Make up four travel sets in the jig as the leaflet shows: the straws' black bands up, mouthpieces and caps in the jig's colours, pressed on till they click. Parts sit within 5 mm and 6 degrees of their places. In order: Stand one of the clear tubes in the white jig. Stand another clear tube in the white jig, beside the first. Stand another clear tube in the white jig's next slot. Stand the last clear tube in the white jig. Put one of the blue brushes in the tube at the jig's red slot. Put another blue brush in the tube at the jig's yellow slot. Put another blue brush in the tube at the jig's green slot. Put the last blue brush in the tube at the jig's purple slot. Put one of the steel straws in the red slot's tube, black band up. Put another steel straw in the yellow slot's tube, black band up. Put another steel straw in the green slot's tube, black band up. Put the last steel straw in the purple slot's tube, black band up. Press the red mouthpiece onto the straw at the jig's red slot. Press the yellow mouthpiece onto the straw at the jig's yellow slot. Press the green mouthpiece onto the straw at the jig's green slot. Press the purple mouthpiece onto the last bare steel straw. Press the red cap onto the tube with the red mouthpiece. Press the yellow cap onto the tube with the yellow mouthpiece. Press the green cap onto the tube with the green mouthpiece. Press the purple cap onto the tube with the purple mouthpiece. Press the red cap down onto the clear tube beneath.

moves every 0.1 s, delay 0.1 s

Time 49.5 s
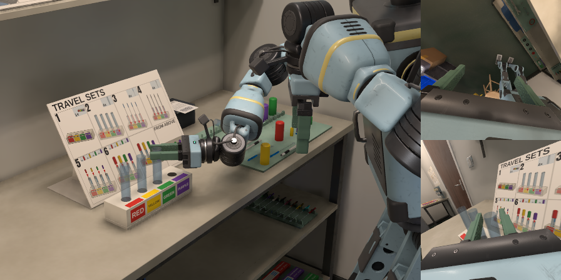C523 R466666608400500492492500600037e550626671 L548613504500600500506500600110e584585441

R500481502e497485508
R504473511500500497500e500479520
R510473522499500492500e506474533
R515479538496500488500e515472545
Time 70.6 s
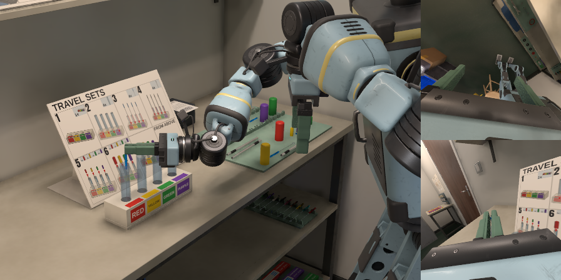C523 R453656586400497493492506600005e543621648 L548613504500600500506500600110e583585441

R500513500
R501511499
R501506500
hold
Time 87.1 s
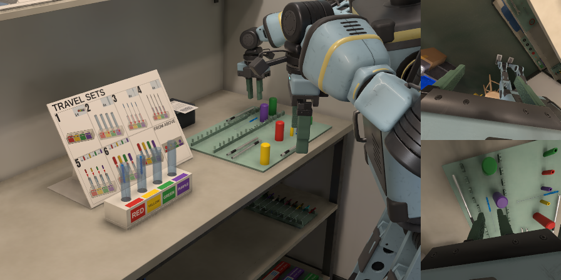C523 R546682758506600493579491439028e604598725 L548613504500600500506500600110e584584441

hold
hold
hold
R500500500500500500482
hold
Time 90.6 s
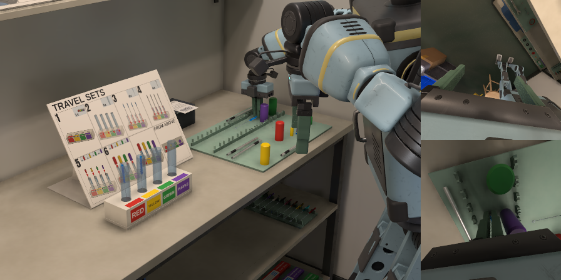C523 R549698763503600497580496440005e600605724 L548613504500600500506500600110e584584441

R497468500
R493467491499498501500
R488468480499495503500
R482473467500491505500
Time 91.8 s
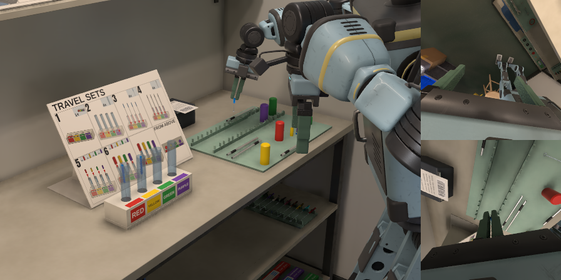C523 R523666714470595495595530503005e614596727 L548613504500600500506500600110e584584441

R473484447508474514500
R472483447510474515500
R474484447512475514500
R475484447513475514500
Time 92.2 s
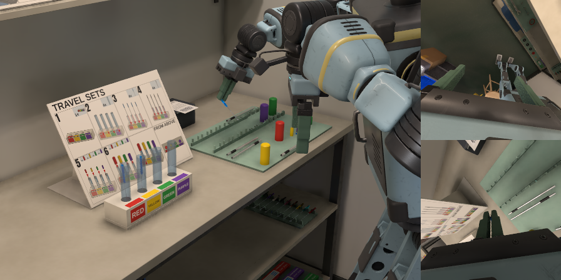C523 R511659691452588495578545544005e606595726 L548613504500600500506500600110e583585441

R474484447514475514500e469496492
R475484448515477513500e465495490
R475483447516478512500e460494486
R476486447516479511500
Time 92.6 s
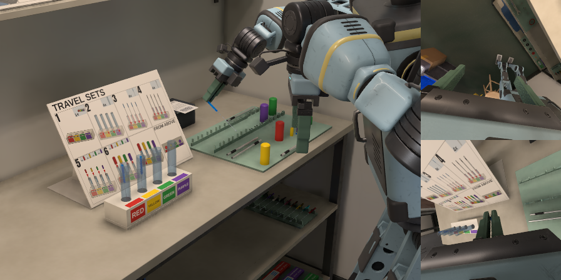C523 R500652667438578495546542578005e590593721 L548613504500600500506500600110e583585441

R476483447516480510500
R477485447517481508500
R478485447516483506500e455489468
R478485446515484504500e456485463
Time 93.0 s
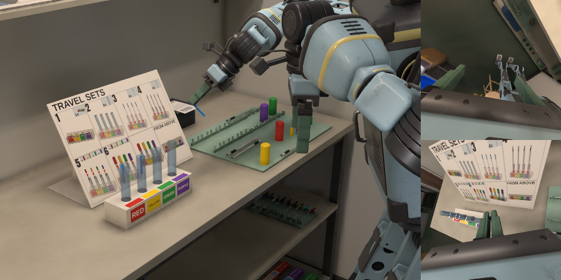C523 R490645643430571494516524596005e570590709 L548613504500600500506500600110e583585441

R479485447514486502500e459484460
R480486449512487501500e463485458
R481484453511489501500e470485460
R486486465507493501500e479489469
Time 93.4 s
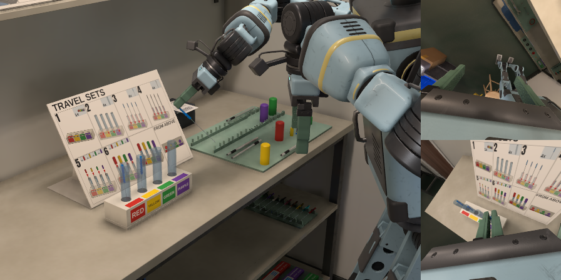C523 R481638621429570494496504600005e554583691 L548613504500600500506500600110e583585441

R491489478504496500500
R496495490502498500500
hold
hold
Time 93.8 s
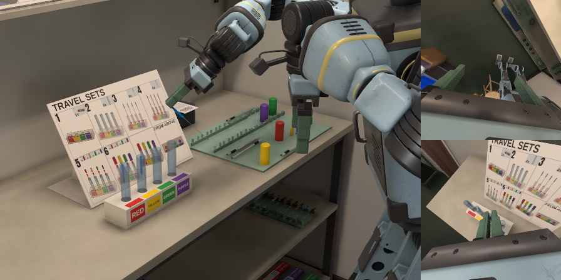C523 R479635615429570495493500600005e551581685 L548613504500600500506500600110e583585441

hold
hold
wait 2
R498495499500500503500
R496490499499500508500
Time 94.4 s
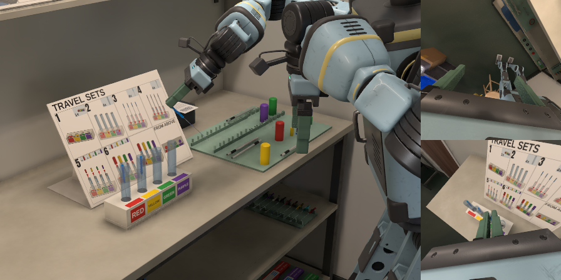C523 R479635615429570494493500600005e551581685 L548613504500600500506500600110e583585441

R496486499498500514500
R496484499498501519500
R494481498497501525500e501513504
R492480497496501529500e500518502
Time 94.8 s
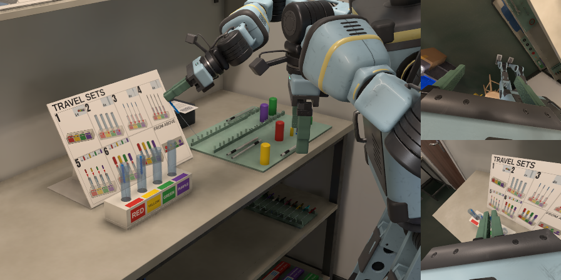C523 R477628614414551493493501600005e552585688 L548613504500600500506500600110e583585441

R491481495495501530500e497523498
R491485493495501529500e494526493
R491493493496500524500
R493500493497500517500
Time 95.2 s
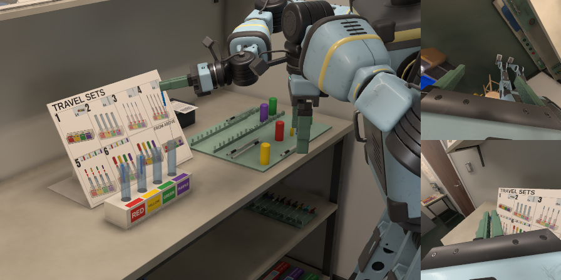C523 R473621612401510492493505600005e550595686 L548613504500600500506500600110e583585441

R496508497499500510500
R499513499500500505500
R500514500
R500515500
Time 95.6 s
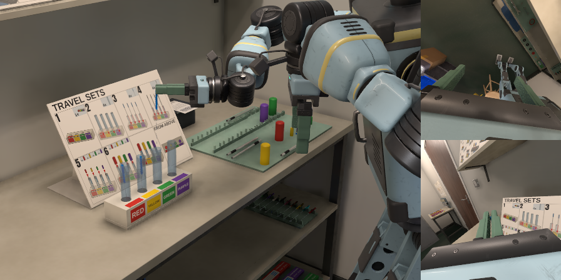C523 R471625611400497492492506600005e549602683 L548613504500600500506500600110e583585441

R500516500e499506496
R500518499e499507496
R500524499e499513495
R501533499e500519493
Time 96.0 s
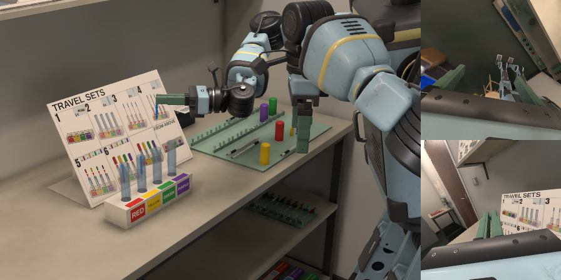C523 R471632610400497492492506600005e549606681 L548613504500600500506500600110e583585441

R501536500e500520492
R501536500e501520492
R501537499e501521491
R500533499e502519491
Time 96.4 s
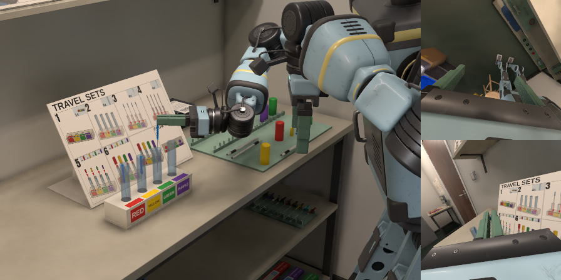C523 R471648610400497492492506600005e549615678 L548613504500600500506500600110e584585441

R500526499e502515493
R501518500e501511495
R501513500e501507497
R500510500e501506497
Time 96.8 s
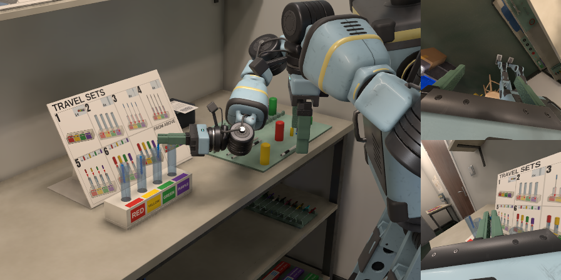C523 R471659610400497493492506600005e549621675 L548613504500600500506500600110e583585441

R500505500e500503498
hold
hold
hold
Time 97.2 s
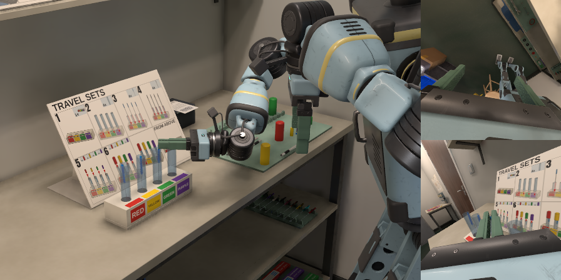C523 R471661610400497492492506600005e549622675 L548613504500600500506500600110e583585441

hold
hold
R499500500500500500510
R499500499500500500508
R500500499
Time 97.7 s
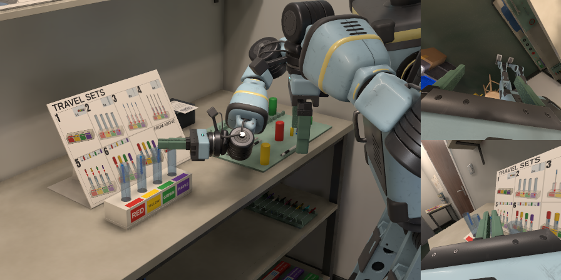C523 R471661610400497492492506600013e549622674 L548613504500600500506500600110e583585441

hold
hold
hold
hold
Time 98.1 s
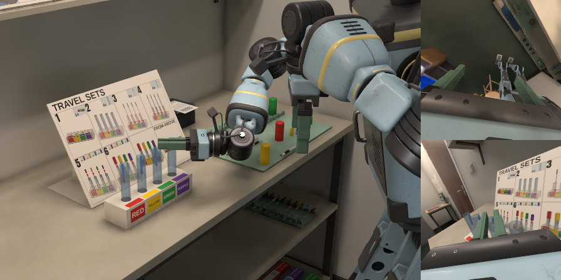C523 R471661610400497492492506600013e549622674 L548613504500600500506500600110e583585441

hold
hold
R502491504500500498500
R506484510501500496500
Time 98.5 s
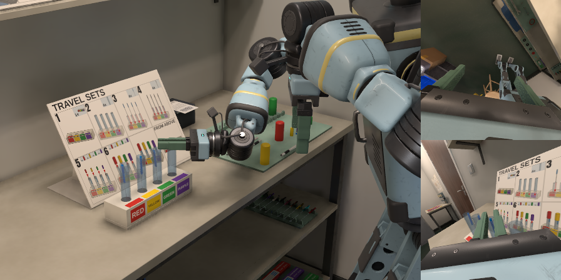C523 R472659611400498493492506600013e550621676 L548613504500600500506500600110e583585441

R516486525505500493500e508476531
R526494539511499488500e515469542
R531499547517498484500e522464547
R535505548521496481515
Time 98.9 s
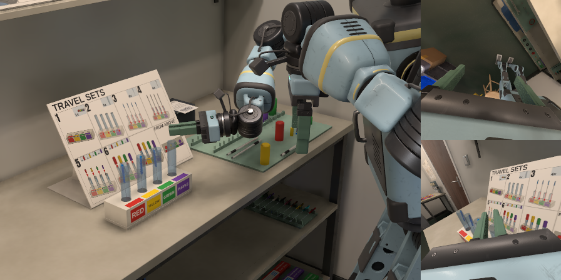C523 R482656626402516492491492599013e556608693 L548613504500600500506500600110e584585441

R536509548524494480500e536472546
R535511545524492479500e541480543
R535511541523490479500e543482537
R535510539523488479500e544485532
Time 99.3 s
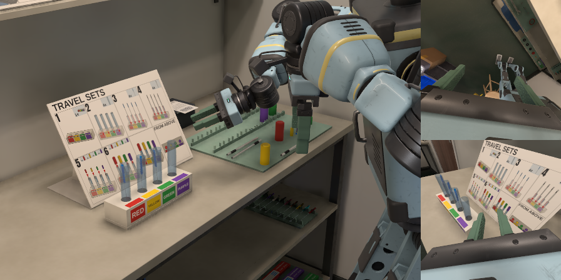C523 R498660645413548493473463589028e573598711 L548613504500600500506500600110e584585441

R534509537522486480500e543489527
R534512535521484480500e539490521
R533510534520482480500
R534508534518481480500
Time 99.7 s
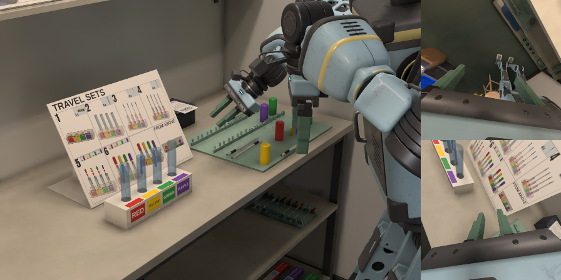C523 R513664661432573494441450564028e591592721 L548613504500600500506500600110e584584441

R535510534517480480500
R534509532515479481500
R534509532513478482500
R534509531512478483500e531510507
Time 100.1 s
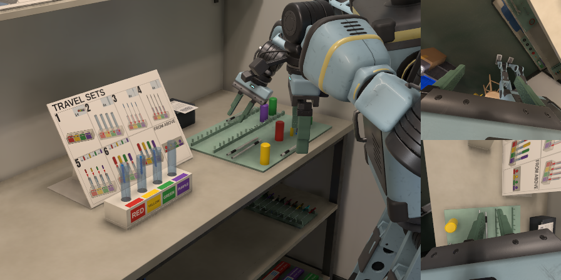C523 R528668675456590495413460530028e605590726 L548613504500600500506500600110e584585441

R536509531511476483500e530515505
R539509534509474482500e530513503
R541508536508473482500
R543509536506472483500
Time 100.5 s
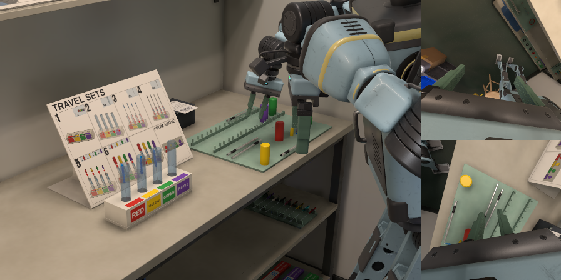C523 R545671689482598497402482489028e619596727 L548613504500600500506500600110e584584441

R545511537505471486500e534510500
R547511539503471489500e541510498
R548512539502472493500e548509493
R548514537501473497500
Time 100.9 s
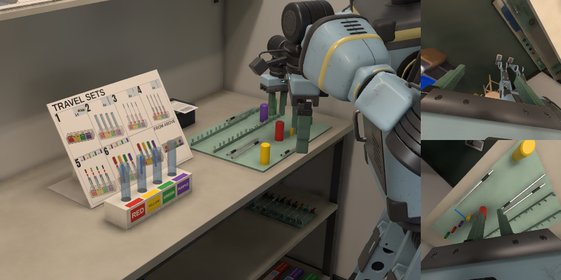C523 R565677706499600498415498447028e637601726 L548613504500600500506500600110e584584441

R546516534501476499500
R544520531501479500500
R534521524500484500500e530502488
R521520514500490500500e514504493
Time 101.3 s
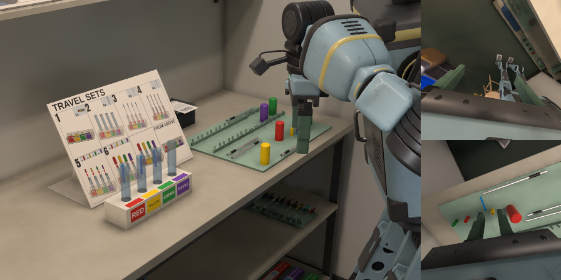C523 R583685719499600499436499424028e656602720 L548613504500600500506500600110e584585441

R509514506500494500500e504501498
hold
hold
hold
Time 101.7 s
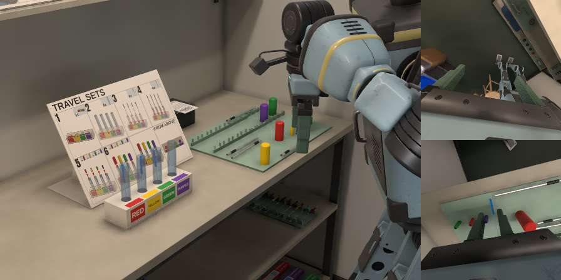C523 R586689721499600499440499420028e657602719 L548613504500600500506500600110e583585441

hold
R501509498500501500483
R503517496
R503520496e488492506
R502519497e483488508
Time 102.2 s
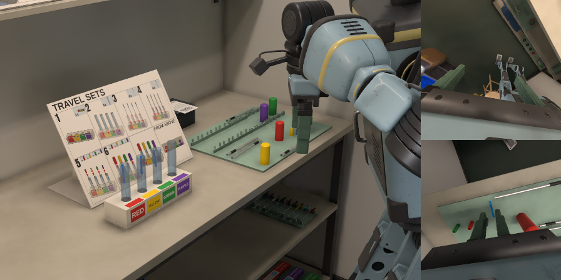C523 R586694719499600499439498421011e654601721 L548613504500600500506500600110e584585441

R502517498e486493506
R501514499e489497504
R500510500e489496504
R500507500e491496503
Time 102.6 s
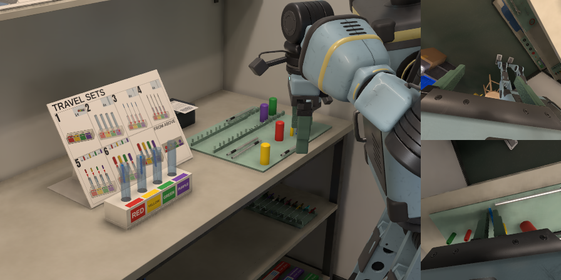C523 R587701719499600499439499421011e648598723 L548613504500600500506500600110e583585441

R501504501e495495502
R502501502e497496501
R501499503e500497500
R502500503e500498500
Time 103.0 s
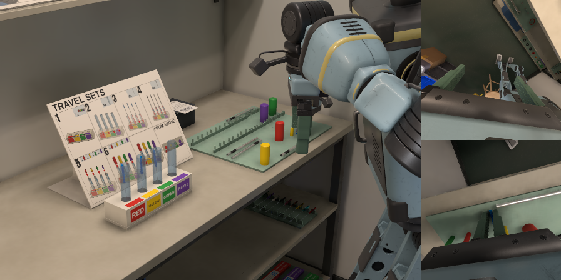C523 R587702719499600499439499421011e646596724 L548613504500600500506500600110e583585441

Re497495501
R500499500
R502501498500498499500
R502500496500497500500
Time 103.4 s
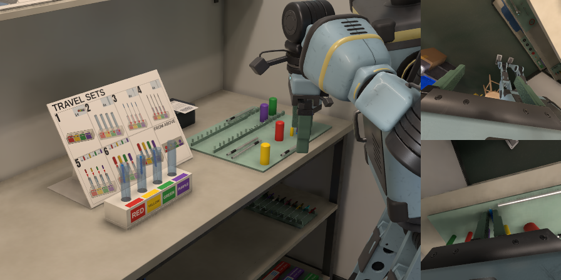C523 R588702720499600499439499421011e645595724 L548613504500600500506500600110e584585441

R503500496
R505500496500499500500
R505500495
R504500496
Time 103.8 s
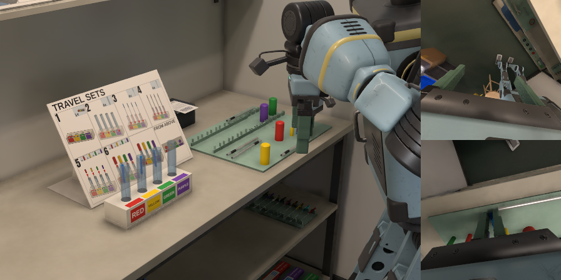C523 R589702718499600499441499419011e647595724 L548613504500600500506500600110e584585441

R503501498
R501502499
hold
hold
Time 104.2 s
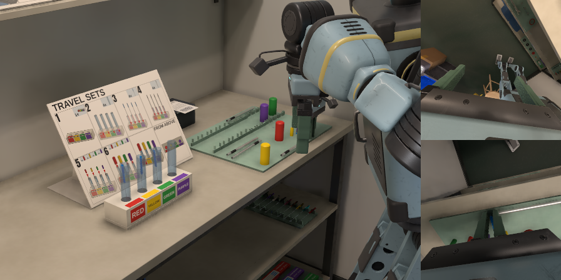C523 R590703717499600499441499419011e647595724 L548613504500600500506500600110e584585441

R500500500500500500489
hold
hold
hold
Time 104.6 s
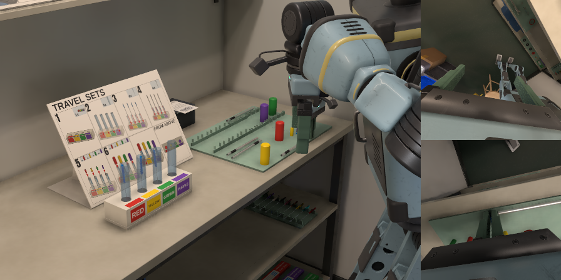C523 R590703717499600499441499419005e647595724 L548613504500600500506500600110e584585441

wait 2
R500491500
R498480500500501500500
R487472499500505500500
R474467499500510501500e500501500
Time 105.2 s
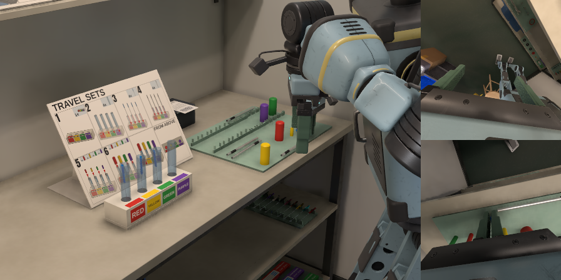C523 R589697717499600499440499420005e650593723 L548613504500600500506500600110e584585441

R461466497500515503500e494507502
R453467493499520505500
R451469487498523506500
R450470482498525508500
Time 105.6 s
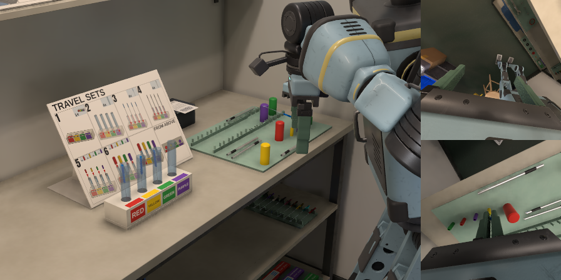C523 R572682715493600498422494438005e644595724 L548613504500600500506500600110e583585441

R451472478497527509500
R452473475495529509500
R454474472493529509500
R456476469492529510500
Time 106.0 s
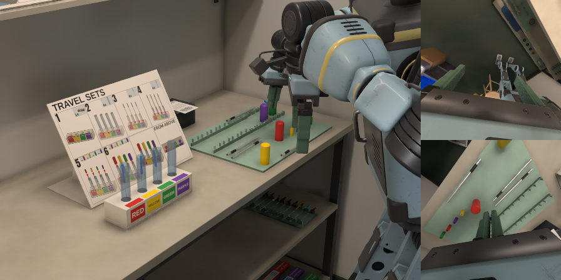C523 R550669704480598498405480476005e631596727 L548613504500600500506500600110e583585441

R458478468491530510500
R460479467490530510500
R461480465489529509500
R462481464488528509500
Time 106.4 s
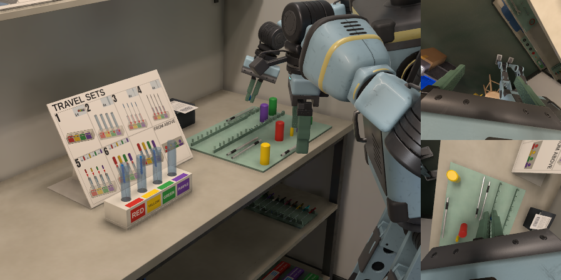C523 R532659690465593496409466523005e617595727 L548613504500600500506500600110e583585441

R463482462487528510500e463495496
R464482460486528510500
R465482458485527509500
R466483456483526509500
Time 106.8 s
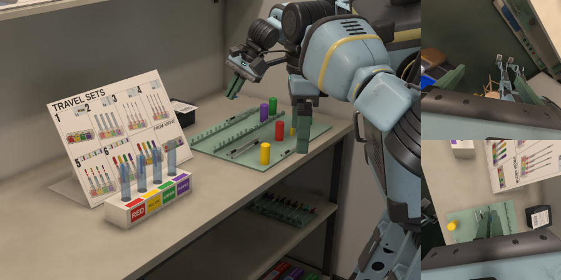C523 R516650673450587495433465565005e599593724 L548613504500600500506500600110e583585441

R466483454483525509500
R467483452483524509500
R468484450483522508500e453499475
R470485450483519508500e455500472
